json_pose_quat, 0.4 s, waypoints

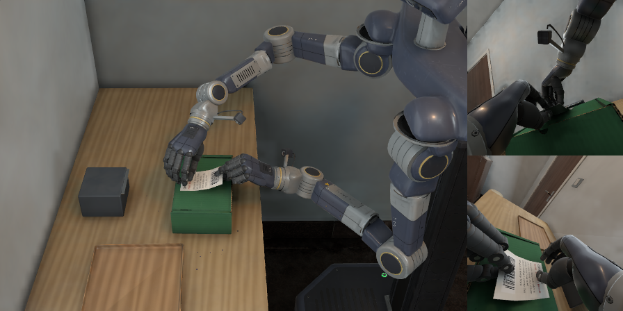R 588 17 879, 16 34 -93, 41 83 38, 22, tips 15 28 125, 21 65 126, 4 65 125, -12 66 122, -28 68 110. L 502 4 880, 93 -1 -37, -37 -16 -91, 0, tips 16 -39 123, 18 -50 125, 6 -45 63, -10 -43 56, -22 -42 51. Base. Camera 478 1131 1830, -1 -79 -62, -100 1 0
{"right": {"position": [0.588, 0.017, 0.879], "rotation": [0.039, 0.221, 0.956, 0.188], "gripper": 0.022, "thumb": [0.015, 0.028, 0.125], "index": [0.021, 0.065, 0.126], "middle": [0.004, 0.065, 0.125], "ring": [-0.012, 0.066, 0.122], "little": [-0.028, 0.068, 0.110]}, "left": {"position": [0.502, 0.004, 0.880], "rotation": [0.359, -0.630, 0.538, -0.430], "gripper": 0.000, "thumb": [0.016, -0.039, 0.123], "index": [0.018, -0.050, 0.125], "middle": [0.006, -0.045, 0.063], "ring": [-0.010, -0.043, 0.056], "little": [-0.022, -0.042, 0.051]}, "base": [0.000, 0.000, 0.000]}

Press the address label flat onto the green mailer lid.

{"right": {"position": [0.588, 0.017, 0.873], "index": [0.021, 0.066, 0.126], "middle": [0.004, 0.066, 0.125], "ring": [-0.012, 0.065, 0.122]}, "left": {"position": [0.501, 0.004, 0.878], "thumb": [0.019, -0.048, 0.120], "index": [0.019, -0.040, 0.120], "middle": [0.006, -0.045, 0.064], "ring": [-0.011, -0.043, 0.056], "little": [-0.021, -0.042, 0.050]}}
